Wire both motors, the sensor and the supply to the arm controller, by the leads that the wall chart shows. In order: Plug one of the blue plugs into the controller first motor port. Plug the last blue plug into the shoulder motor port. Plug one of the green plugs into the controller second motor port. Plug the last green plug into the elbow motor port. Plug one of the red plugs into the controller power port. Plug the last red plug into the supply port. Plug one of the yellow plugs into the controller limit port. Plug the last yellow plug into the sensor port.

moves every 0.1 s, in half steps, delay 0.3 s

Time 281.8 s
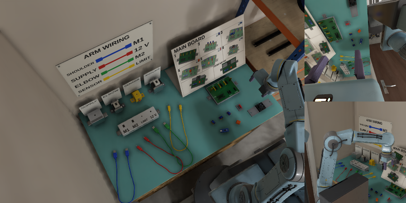C568 R616757358500600501549501413072e611701277

hold
B504500500
B515500500
B529500500
B542500500
B552500500
B557500500
B556500500
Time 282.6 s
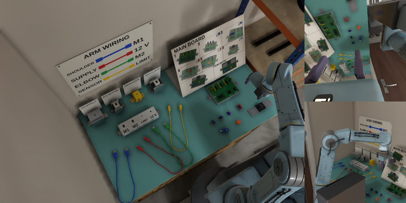C568 R607757353500600501549501413072e601701272

B553500500
B545500500
B534500500
B521500500
hold
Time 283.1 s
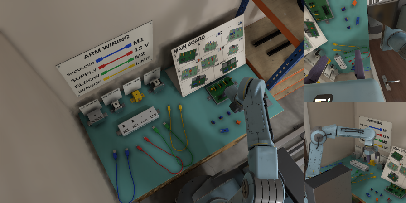C568 R583757339500600501549501413072e579701260

hold
hold
hold
hold
hold
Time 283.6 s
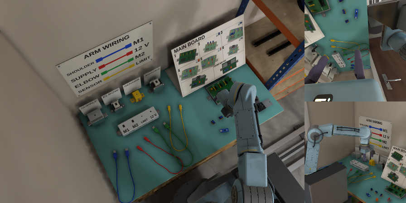C568 R577757336500600501549501413072e571701255

R500494500e500494500
R500480500e500478500
R500462500e500464500
R500452500e500458500
R500450500e500458500
R500454500e500458500
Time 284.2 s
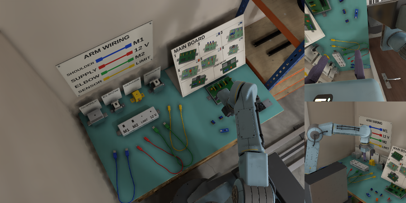C568 R577752336500600501549501413072e571697255

R500464500e500458500
R500482500e500470500
hold
hold
hold
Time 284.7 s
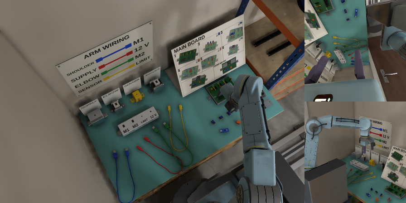C568 R576742336500600501549501413072e571688255

hold
R484508508502510503464
R461520517506524506500
R432536527509540511500
R407546532509554515500
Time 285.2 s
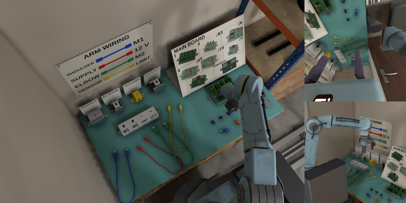C568 R575743336499600502546502411072e571686255

R397550531510562520500
R389552529507568524500
R390548522505570527500
R389546518501570529500
R388546511499574533500
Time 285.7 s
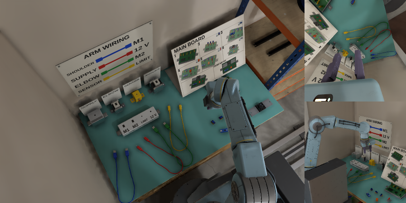C568 R551755344487598512496512401036e566687259

R386544505494578536500
R391542498490578538500
R393542492486580539500
R400540485483580541500
R404538481479580543500
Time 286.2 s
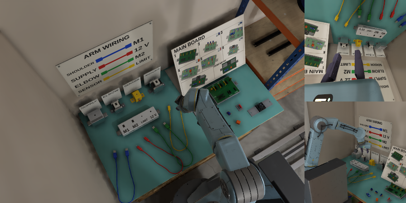C568 R521767347469592525431496428036e559689263

R408538476475582543500e471506506
R415536474475582543500
R423536469473580544500
R430536465470580544500
R450530472475564536500
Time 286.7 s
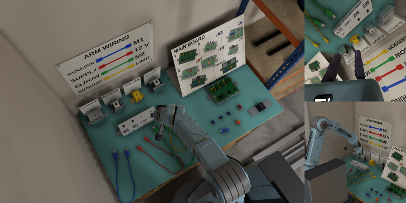C568 R495778342457583535411454498036e550691265

R472518480482542525500
R482512485486532520500
R481512484487530517500
R479514485487530517500
R481514484489530516500
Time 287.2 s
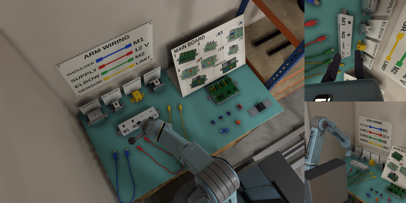C568 R483784336453577542440437548036e545692265

R487512487489528516500
R486510485489526516500
R486508485489526516500
R485510483489526516500
R488512484490528518500
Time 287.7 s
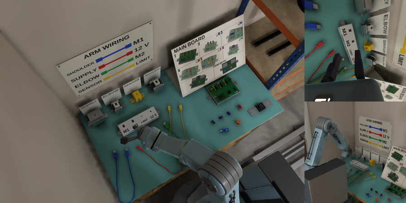C568 R478788332453575547467436569036e548694271

R488516479487534522500
R486520473483544526500
R486520469481550530500
R488522465480554533500
R493522465481554535500e486518527
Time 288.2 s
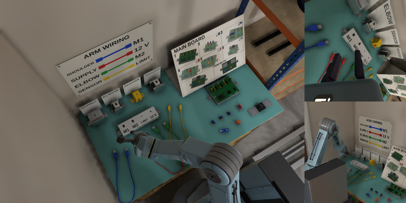C568 R474792326455572553506444582036e550697278

R496522463481554535500e492528545
R502522461483558538500e494536555
R506522459484560540500e487542557
R509526460484558540500e472536538
R511530463488554538500e454526513
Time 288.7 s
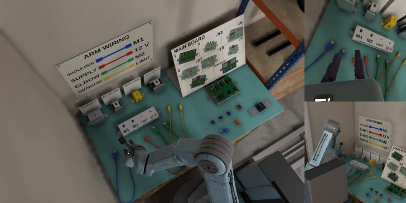C568 R473799316461568562562470572036e546703288

R508540470492540530500e447528509
R504550484496524516500e450536518
R503550493498512508500e460538522
R501538497e472530519
R501522497e486518511
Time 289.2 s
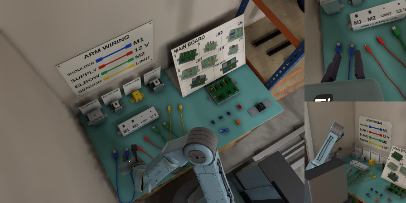C568 R475807307469565570590498543036e538710293

hold
R500502500
hold
hold
hold
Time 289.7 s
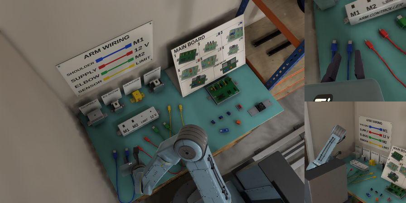C568 R475814307470564570592500540036e532716298

hold
R501500502
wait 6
R494512506
R488524512
R481536516
R481540516
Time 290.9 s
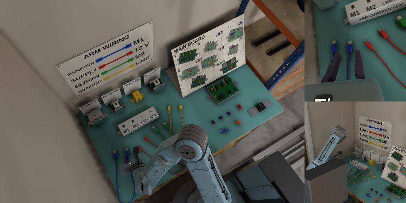C568 R475815307470564570592500540036e531717298

R485536514e482540525
R490530511
R495520508
R498514504
hold
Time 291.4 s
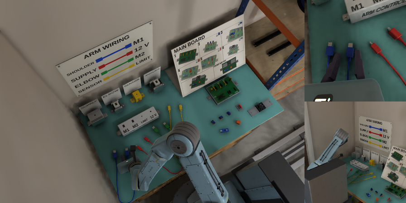C568 R470825311470564570592500539036e526727304

R500504500
R500500500
R500500500500500500464
hold
hold
hold
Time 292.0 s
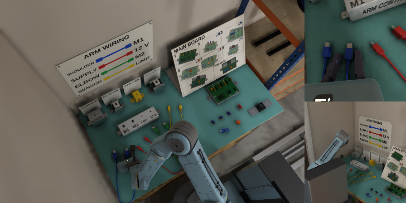C568 R470827312470564570592500540036e525729305

hold
hold
hold
hold
R500484500501500497500
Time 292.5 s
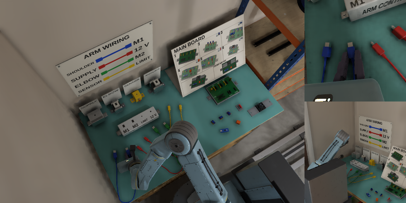C568 R470827312470564570592500540016e525729305

R499466503501498495500
R499446505501494486500e529454478
R498434513501490474500e536446471
R495438519501486462500e530450468
R491450524501482455500e518464473
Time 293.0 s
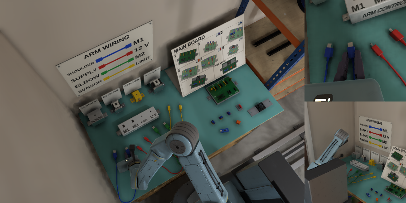C568 R470823312470564571592498540016e527725303

R491460528499480452500e515484491
R492460530497478448500e513496502
R492462530494478448500e503502505
R490468534492474444500e495510508
R490476534489472443500e487520513
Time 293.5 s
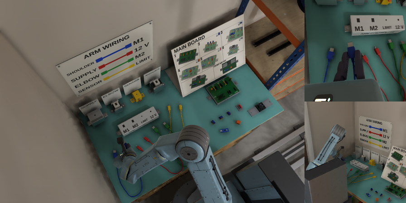C568 R468807318487573567576464554016e534715297

R489482537486470441500e479528520
R489486537482466439500e473536521
R489490539477464439500e467544522
R489492539474466441500e463548520
R489490539470466443500e459550518
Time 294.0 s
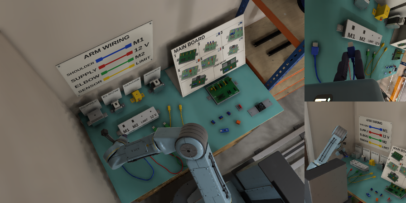C568 R466799328512580559532441574016e530721301

R489492539467466445500e455554515
R490494541465466449500e453558512
R488496542464468452500e448562506
R490504538465472458500
R492516530470478466500
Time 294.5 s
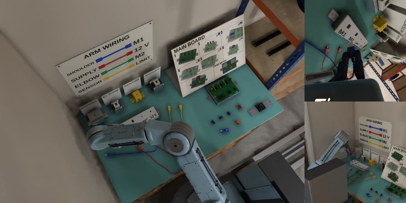C568 R463797337537581545481459589016e522732305

R495532519480484479500
R496548509492492491500
R499544503498498497500
R500532500
R502518499
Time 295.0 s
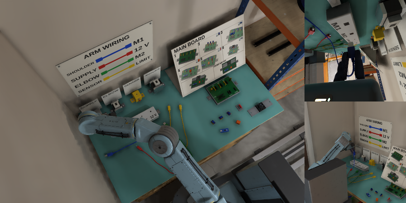C568 R461802346555577532452498587016e509749307

R500506500
hold
hold
hold
hold
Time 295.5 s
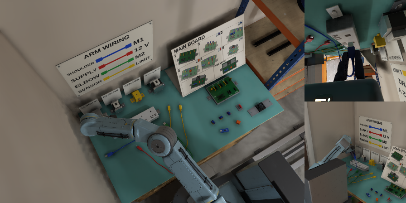C568 R461808346556577532451499587016e509752308

hold
R501512497e504510507
R503524493
R502522496
R501512497
R500514500
R500518500
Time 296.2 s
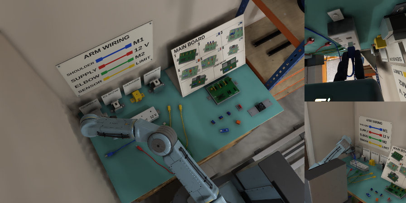C568 R461811345556576532451499587016e509753309

R500514500
hold
hold
hold
R501510502
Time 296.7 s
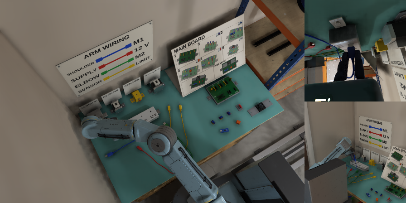C568 R461814345556576532451498587016e509755309

R501514502
R501520502
R501522502
R501520502
hold
hold
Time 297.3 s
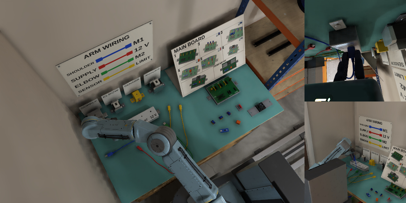C568 R461815345556576532451499587016e508756309

R503506501
R503498501
R501496502
hold
hold
R501496502500500500510
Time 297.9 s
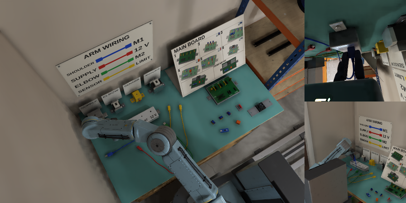C568 R461815345556577532451499587016e509755309

R499496503502500499511
hold
hold
R500502500
R500498500
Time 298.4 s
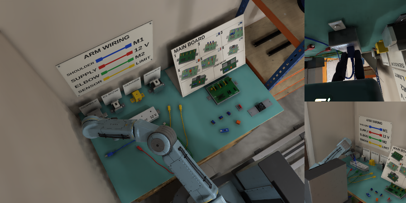C568 R461815346556577532452498588023e509755309

R500484500498500501500
R500466500e508484498
R499444498497500507500e515470498
R497428495494500513500e524456497
R494436483486500527500
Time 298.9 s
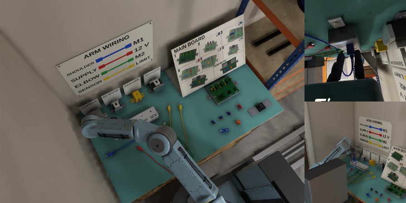C568 R461811346556577532452499587027e509754309

R487456471477500544500
R481480457470500558500
R476496449462502569500e609498561
R476504444459502576500e619528570
R476508444457502580500e623556573
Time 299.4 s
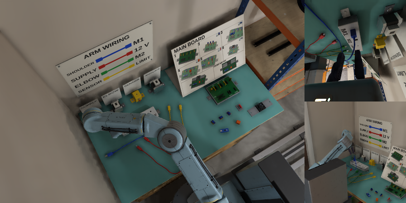C568 R458798341533592521452497588027e518744311

R474516441457500580500e617590570
R472526442456500578500e604624564
R474536445459500571500e589652551
R478542452464500564500e569646533
R484548465475500543500e544606515
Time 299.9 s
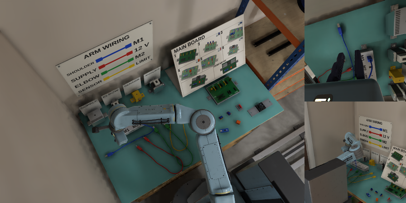C568 R451802324459589481454498589027e554760331

R492550479485500525500e525574506
R497542490493500511500e511548503
R500528496
R500514500
R500506500
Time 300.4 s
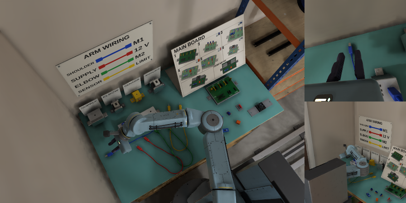C568 R447813316432565466455500589027e564783335

hold
hold
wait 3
R495516491
R490532483
R487540478500498500500
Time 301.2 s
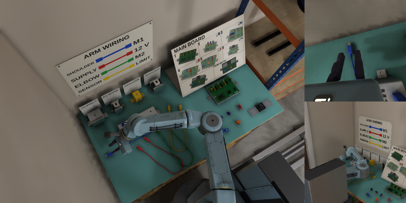C568 R447816316432564465455500589027e564787335

R488538479
R490532487e489526497
R494522494
R497510499
hold
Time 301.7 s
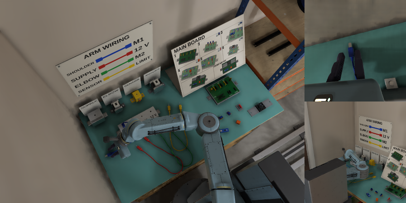C568 R444824312432565465454500589027e561793335

R500500500
R500500500500500500473
hold
hold
hold
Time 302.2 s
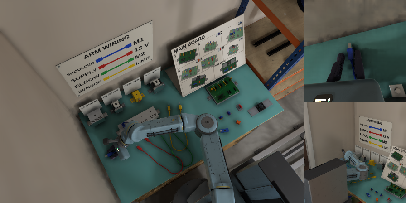C568 R444826311432564465454500589026e561794335

hold
hold
hold
hold
R500486500503500501500
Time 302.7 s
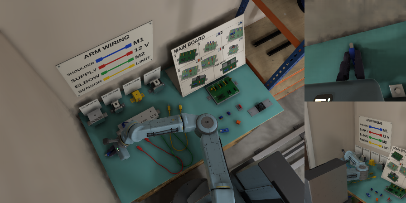C568 R444826311432564465454500589012e561794335

R501466502505498501500
R509446511513496502500
R517432525520492502500
R532428546534488503500e529442501
R541434564543484502500e535452500
R549438573548482502500
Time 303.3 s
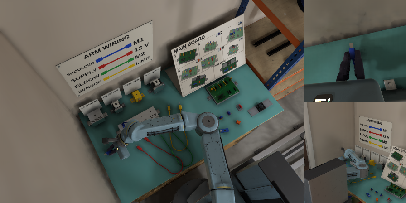C568 R445818313432566468452493588012e562784335

R550442575551480500500
R554444582555478498500
R554452586555476495500e538462493
R559462590558474491500e536478494
R560474592560472487500e530486496
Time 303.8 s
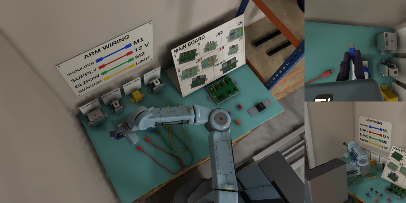C568 R457800331435575487439458567012e573771334

R562480596560470483500e532488495
R564484599560468480500e532492495
R564486599558470477500e524500497
R563486597556470473500e514530503
R564486599552470471500e507560508
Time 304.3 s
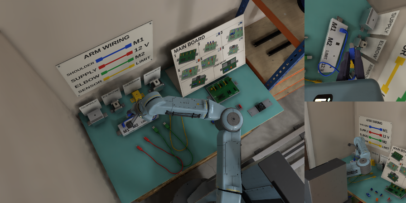C568 R474791356444582514420442518012e583767333

R566490602550472470500e504558507
R565492601548474467500e502542503
R562494596545474466500e501534502
R553506580537478468500e497540502
R542520561528484476500e501538502
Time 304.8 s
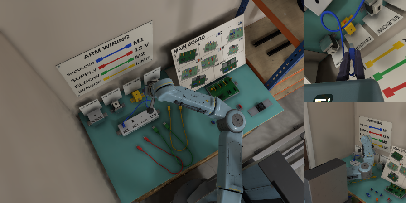C568 R490788380456581538411464473012e585776334

R523538538517492485500
R509548515508496493500
R500544504e493554500
R500528500e490550499
R497516499e496528498
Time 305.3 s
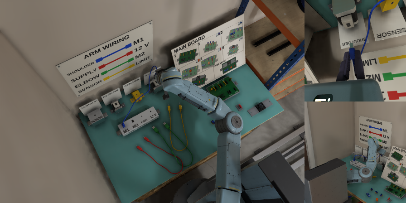C568 R503791399467577555413498451012e585785334

hold
hold
R500500500
hold
hold
